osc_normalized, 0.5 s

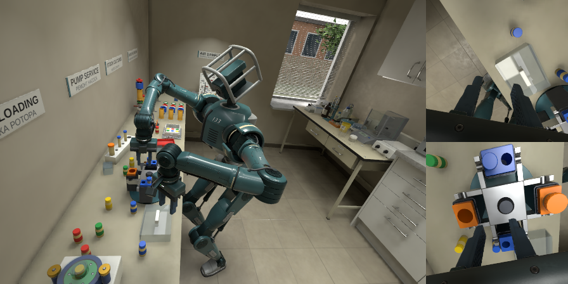R 446 31 181, 0 1 -100, -97 24 0, 36. L 408 350 214, -1 -1 -100, 49 -87 0, 44. Base. Camera 534 849 762, -41 -78 -48, -91 39 14

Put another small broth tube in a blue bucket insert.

[0.107, -0.727, 0.005, -0.011, 0.003, 0.101, 0.34, 0.000, 0.000, 0.000, 0.000, 0.000, 0.000, 0.20, 0.000, 0.000, 0.000]
